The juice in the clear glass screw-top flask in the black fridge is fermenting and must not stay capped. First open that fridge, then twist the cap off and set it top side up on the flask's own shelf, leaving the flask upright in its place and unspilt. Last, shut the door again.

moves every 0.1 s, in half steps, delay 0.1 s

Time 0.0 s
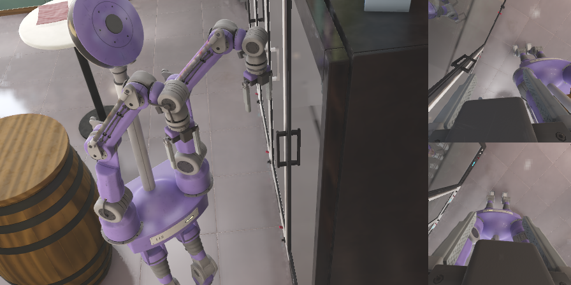C543 R448767517500600500421500439080e379766542 L507767576500600500421500439080e436764600

hold
E510493
E534478
E563460
E580448
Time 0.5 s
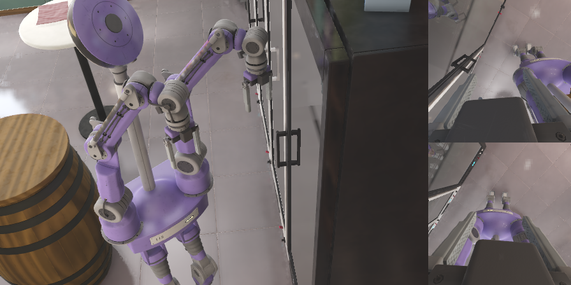C543 R448767517500600500421500439080e379766542 L507767576500600500421500439080e436764600

E576451
E552467
hold
hold
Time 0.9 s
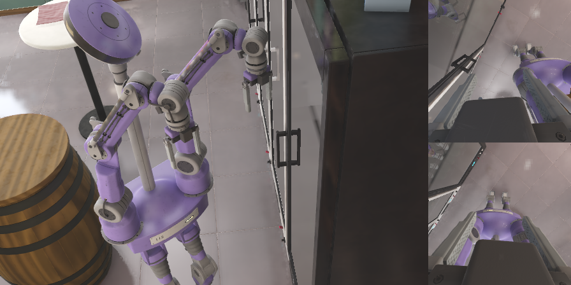C543 R448767517500600500421500439080e379766542 L507767576500600500421500439080e436764600

hold
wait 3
E501500
E513500
E537502
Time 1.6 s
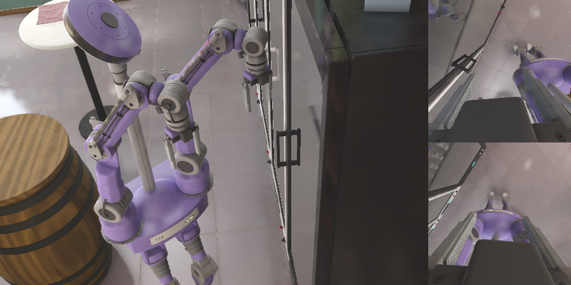C543 R448767517500600500421500439080e379766542 L507767576500600500421500439080e436764600

E568504
E599507
E625509
E645510
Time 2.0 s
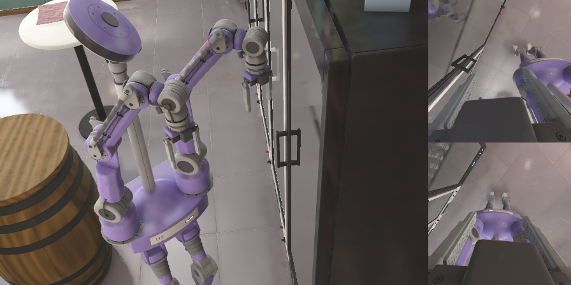C543 R448767517500600500421500439080e379766542 L507767576500600500421500439080e436764600

E656511
E659511
E653511
E639510
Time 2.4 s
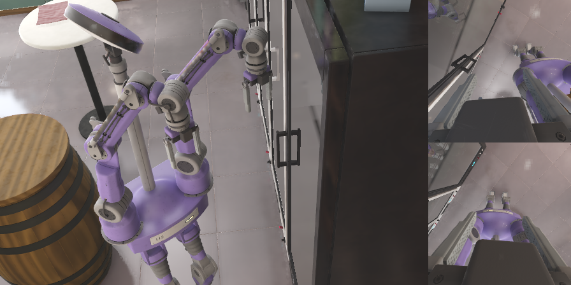C543 R448767517500600500421500439080e379766542 L507767576500600500421500439080e436764600

E617508
E588506
E554503
hold
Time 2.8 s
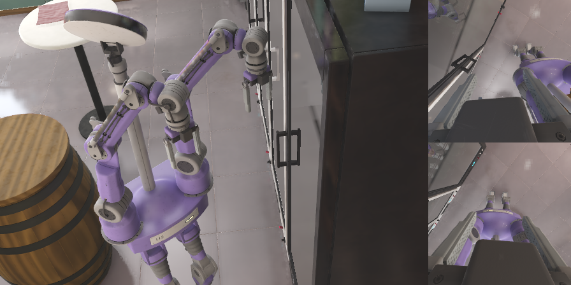C543 R448767517500600500421500439080e379766542 L507767576500600500421500439080e436764600

hold
hold
hold
hold
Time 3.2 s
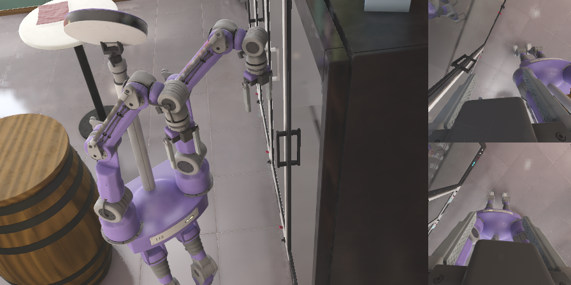C543 R448767517500600500421500439080e379766542 L507767576500600500421500439080e436764600

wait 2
R500504500e500504500 L500504500
R500514500e502514502 L500514500e500512502
R498526502e508528501 L498526502e504524501
R497534504500500500500e522544499 L497534504500500500500e510536503
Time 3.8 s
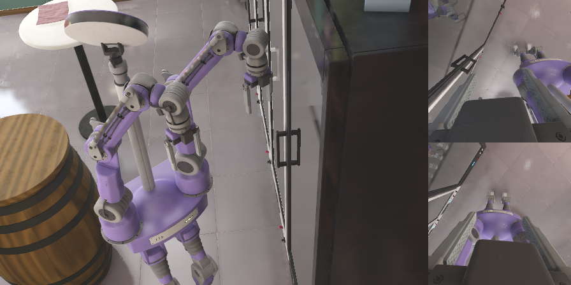C543 R449770517500600500421500439080e379767542 L507769575500600500421500439080e435765600

R495544507502500502500e520554499 L497540504e516546500
R497564504504500503500e499552506 L500548500500500500500e512550500
R496574503504500503500e477546511 L502552498e504548503
R496564503e485546508 L500550498502500502500e504548501
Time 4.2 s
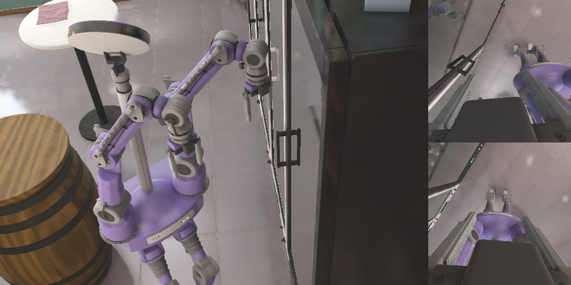C543 R447782518498600503421500439080e380777543 L507780576500600500421500439080e436774601

R497554504502500502500e501550504 L498548502e506548501
R499550504502500502500e506550501 L499550504502500502500e504546501
R499550504502500502500e502546502 L498550502502500502500e498544502
R498550502502500502500e498544502 L498548500502500502500e498542502
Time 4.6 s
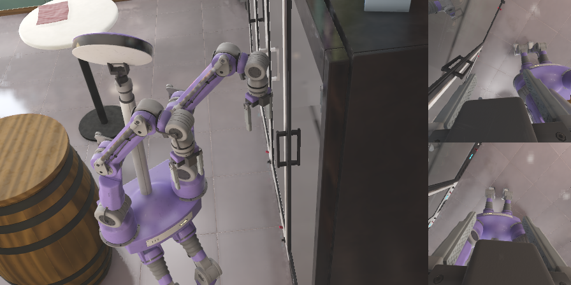C543 R447794519497600504421500439080e378787545 L506791577498600502421500439080e437785602

R498546500502500502500e504544499 L498544500e502542502
R500546500502500502500e502542500 L500544502502500502500e500542502
R500544502e504542499 L500544502e502540500
R500544500e502540500 L500544500e500540500
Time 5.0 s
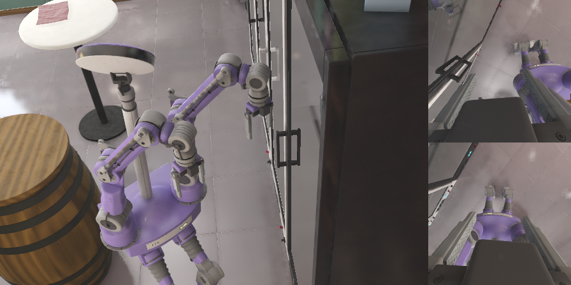C543 R447804519496600506421500439080e378796545 L506801577497600504421500439080e437794602

R500544500502500502500e500540500 L500544500e498540500
R500542498e506542497 L500542500e504540497
R502542498e506542497 L502542498502500502500e508542497
R504546497e500542498 L503544496e506542497
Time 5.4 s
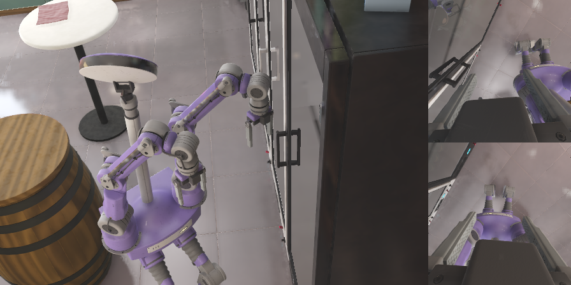C543 R446814519495600507421500439080e378805545 L506810577497600504421500439080e436803602

R504546497e504542497 L503544496e506542497
R501548496502500502500e501542496 L501548496502500502500e500542498
R503548496e505544495 L503548496e503542496
R505548493502500502500e505544495 L505548495e503544496
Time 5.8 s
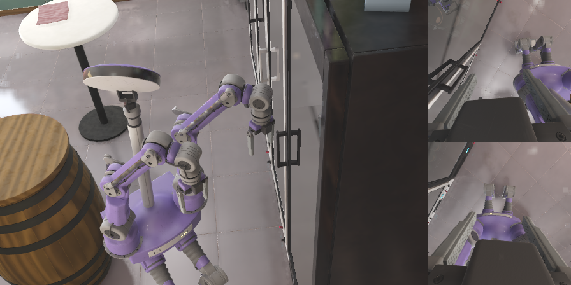C543 R447824519494600508421500439080e378814544 L506820576496600506421500439080e437812601

R505548493e507546493 L505548495e505544493
R503544496e515550490 L503542494502500502500e515548490
R503532496e527552488 L503532494e526548486
R503520496e523534491 L503520496e517530492
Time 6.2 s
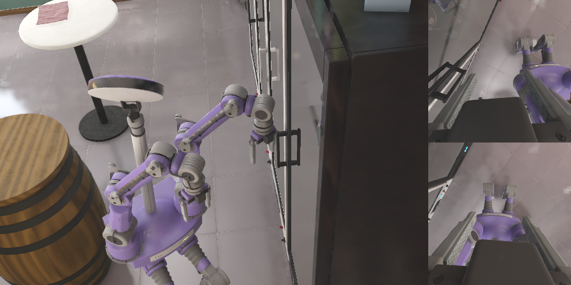C543 R448834517494599509421500439080e380825543 L507830575495600507421500439080e439822600

R502508500502500502500 L502508500
hold
R500502500500500500500
hold
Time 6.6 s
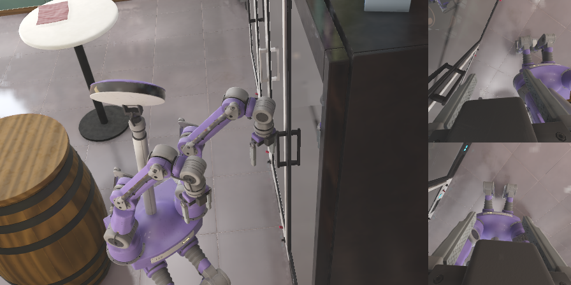C543 R448835517493599509421500439080e384829541 L508831575495600507421500439080e442826598

hold
E498501
E487501
E467503
E440505
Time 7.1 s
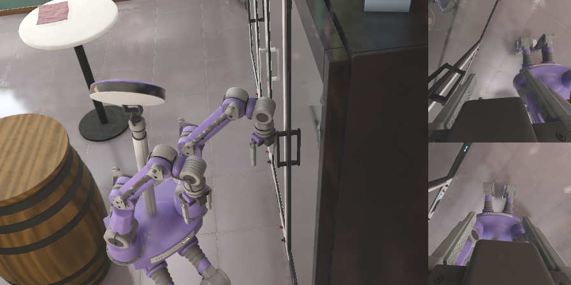C543 R448835517493599509421500439080e383829542 L508831575495600507421500439080e441825599

E412507
E386510
E364511
E347513
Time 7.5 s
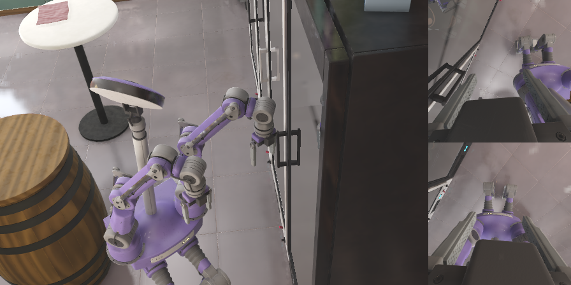C543 R448835517493599509421500439080e383829542 L508831575495600507421500439080e441825599

E335514
E328514
E327514
E332514
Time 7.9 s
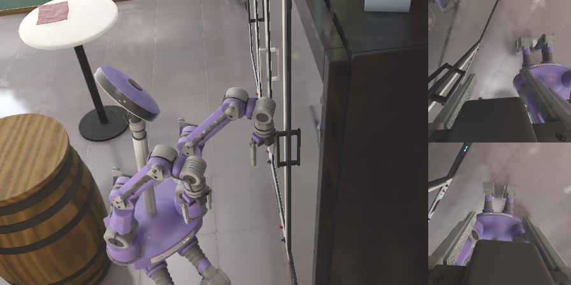C543 R448835517493599509421500439080e383829542 L508831575495600507421500439080e441825599

E343513
E360512
E381510
E405508
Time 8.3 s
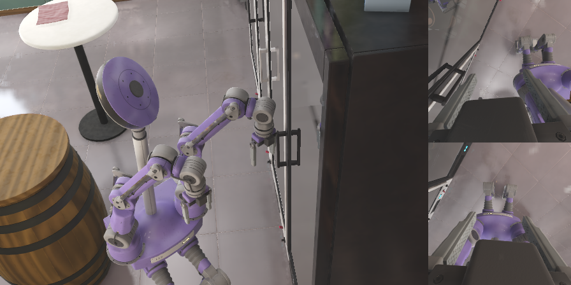C543 R448835517493599509421500439080e383829542 L508831575495600507421500439080e441825599

E433506
hold
hold
hold
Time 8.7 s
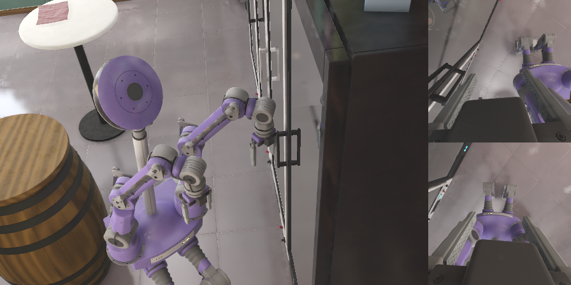C543 R448835517493599509421500439080e383829542 L508831575495600507421500439080e441825599

hold
hold
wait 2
R509502511501494494500 L504500509496498498500
R520504523501486489497 L509500518490498497496
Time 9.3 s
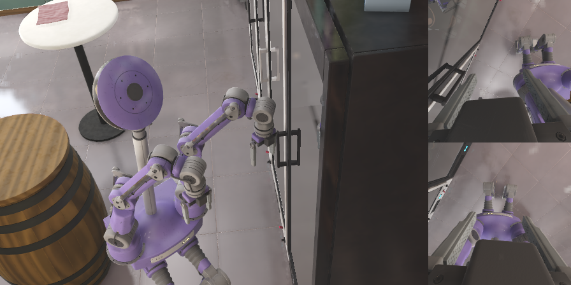C543 R449835517494599509421501439080e383829542 L508831575495600506421500439080e441825599

R530506535502480483500 L512498529486496495500
R537510542503476480495 L514496535485496494493
R538512546503472478500 L514492537484496492500
R538512549503472475500 L515488539486494491500
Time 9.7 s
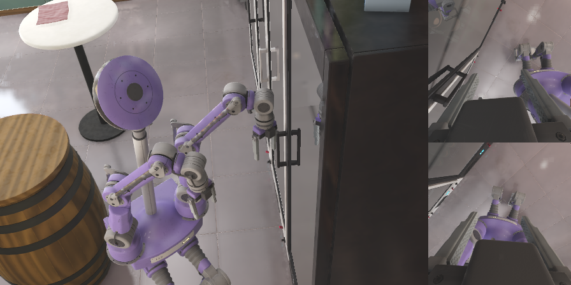C543 R455837525505599510432511427075e377827544 L511831581499600496422496437073e438825599

R539512551503474475500 L512484539484494489497
R539512551503474475497 L511482537484494489495
R537512552503472475500 L514480537486494488500
R537514552501472474500 L514478537487494487497
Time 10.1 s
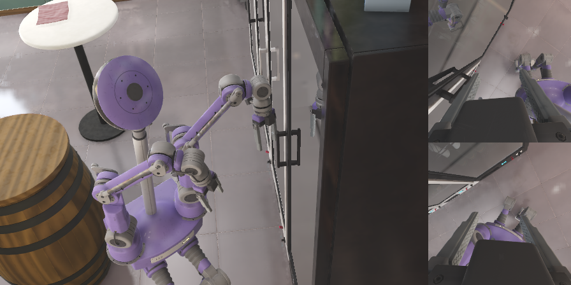C543 R464840536520597515452523415072e367825546 L513827590507598484425494434068e435825599

R537514555501474474500 L511476537487494487500
R535512556501474474496 L509476538486494488497
R535512556502474473500 L509474538485496487500
R535514556502474473500 L511472537486494485497
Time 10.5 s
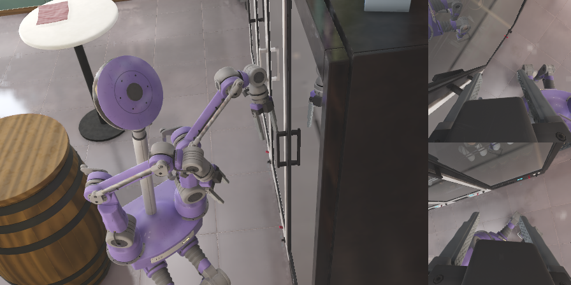C543 R472843548535591521475530408068e360824546 L516822598517595474427494432062e436825598

R534514557501474474500 L509470538486494485500
R535512559501474474496 L509468538486494485500
R533512560501474474500 L508468540486494485500
R532512561498476474500 L506466538486496485497
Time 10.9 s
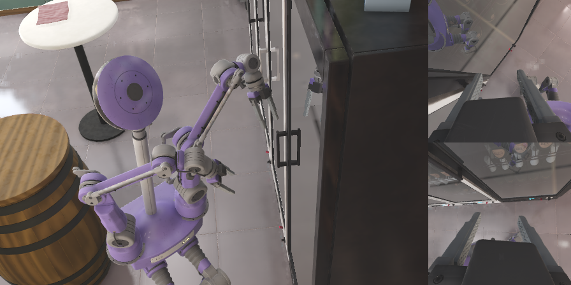C543 R479846561547583529500533406064e354824545 L518815606529589465430495429059e438825598

R530512562498476474500 L506464541486496485500
R531514564499474473496 L504464542486494485500
R533514566499476473500 L504464542487494483500
R533512566497476472500 L503462543485494481500
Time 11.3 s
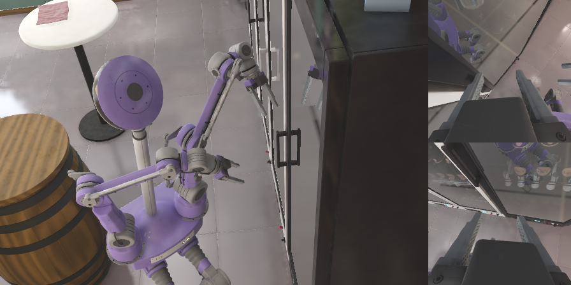C543 R486849575556573538524529408060e351825544 L519807615540581457432496427056e441825602

R532512568495476471500 L501458547484496482500
R534514570497478472496 L502458549484496482500
R533516573497478472500 L501456550485494481500
R534516574494478472500 L499452551484494479500
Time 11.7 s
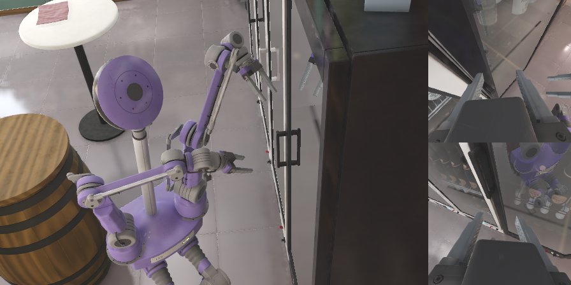C543 R494852590563562546545519413056e352825542 L519798625553569450434496425056e443825607

R540520578491478472500 L498450557483494478500
R546526580491480472495 L500448563482496476500
R553534575494486479500 L505448562483496475500
R555538566496492488500 L508448560483496475500
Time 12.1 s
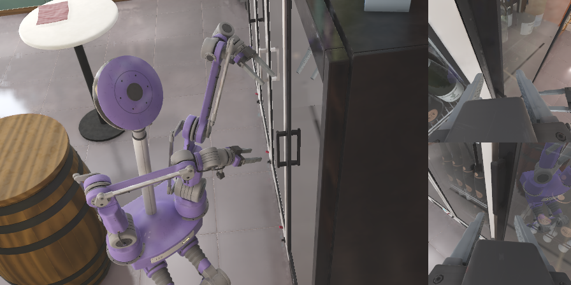C543 R503857607568551553560503420051e360825543 L519787638565552445436498423056e445825615

R549534548 L508460547486498478500
R538526529 L507474532491500484500
R519514511 L504486515
L501494504498500497500
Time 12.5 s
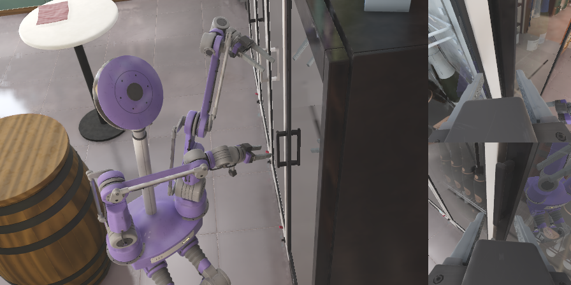C543 R512864616568550554562500421051e371825547 L520779647572538442437500422056e446825623

hold
R500500500
E501498
E513482
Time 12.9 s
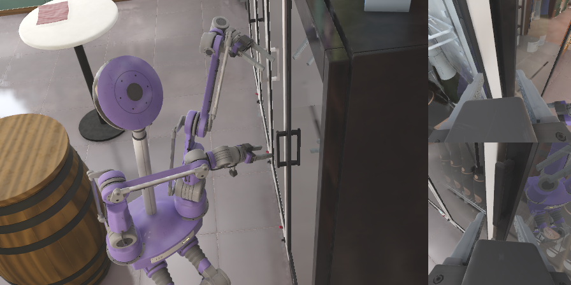C543 R513864616568550554562500421051e372825547 L520779648572537442437500422056e446825624

E535454
E562419
E584390
E597374
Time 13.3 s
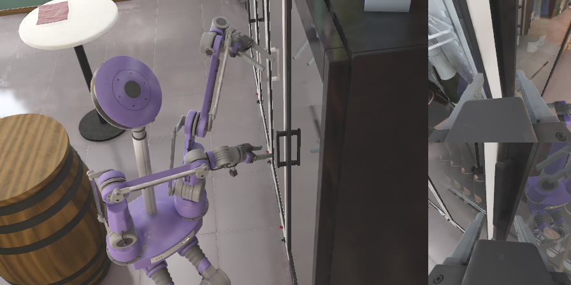C543 R513864616568550554562500421051e372825547 L520779648572537442437500422056e446825624

E597374
E585391
E561422
hold
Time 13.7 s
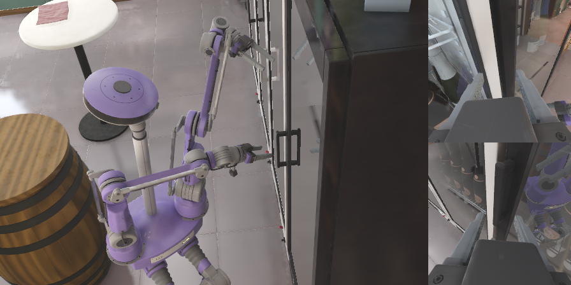C543 R513864616568550554562500421051e372825547 L520779647572537442437500422056e446825624

hold
hold
hold
hold
hold
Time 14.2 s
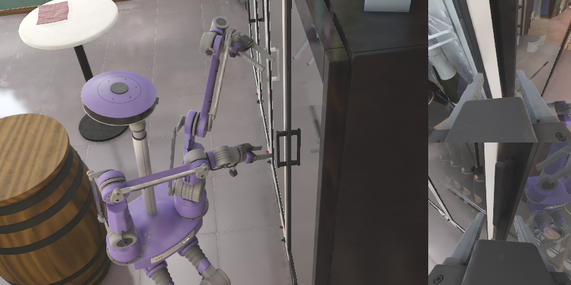C543 R513864616568550554562500421051e372825547 L520779647572537442437500422056e446825624

hold
E506506
E525527
E553559
E583593
E605618
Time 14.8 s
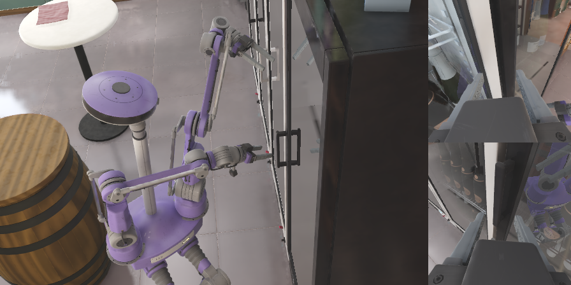C543 R513864616568550554562500421051e372825547 L520779648572537442437500422056e446825624

E615628
E609621
E589599
E557564
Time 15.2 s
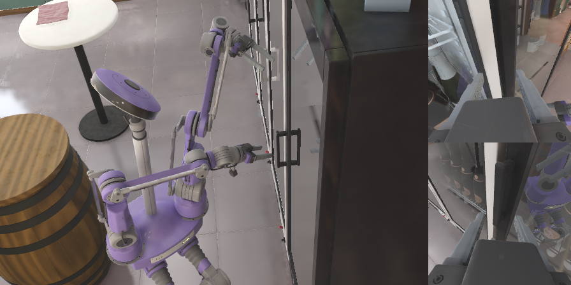C543 R513864616568550554562500421051e372825547 L520779647572537442437500422056e446825624

hold
hold
hold
hold
